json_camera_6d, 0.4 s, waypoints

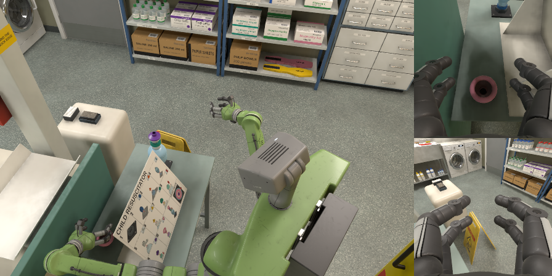R 45 -162 1593, -60 -37 71, 78 -46 42, 35, tips 19 -26 146, 18 26 146, -18 26 146, -18 -26 147. L -448 364 1336, 19 -20 96, 97 17 -15, 93, tips 19 54 147, 18 -55 147, -18 -54 146, -18 54 147. Base. Camera 1392, 0 -67 -74
{"right": {"position": [0.045, -0.162, 1.593], "rotation": [-0.168, -0.808, -0.564, 0.785, -0.456, 0.420], "gripper": 0.035, "thumb": [0.019, -0.026, 0.146], "index": [0.018, 0.026, 0.146], "middle": [-0.018, 0.026, 0.146], "ring": [-0.018, -0.026, 0.147]}, "left": {"position": [-0.448, 0.364, 1.336], "rotation": [0.130, -0.965, -0.227, 0.974, 0.168, -0.152], "gripper": 0.093, "thumb": [0.019, 0.054, 0.147], "index": [0.018, -0.055, 0.147], "middle": [-0.018, -0.054, 0.146], "ring": [-0.018, 0.054, 0.147]}, "base": [0.000, 0.000, 0.000]}

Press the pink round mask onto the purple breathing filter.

{"right": {"position": [0.045, -0.162, 1.593], "rotation": [-0.168, -0.808, -0.564, 0.785, -0.456, 0.420], "gripper": 0.035, "thumb": [0.019, -0.026, 0.146], "index": [0.018, 0.026, 0.146], "middle": [-0.018, 0.026, 0.146], "ring": [-0.018, -0.026, 0.146]}, "left": {"position": [-0.447, 0.368, 1.342], "rotation": [0.131, -0.966, -0.225, 0.975, 0.167, -0.150], "gripper": 0.094, "thumb": [0.019, 0.055, 0.147], "index": [0.018, -0.055, 0.147], "middle": [-0.018, -0.053, 0.146], "ring": [-0.018, 0.053, 0.147]}, "base": [0.000, 0.000, 0.000]}
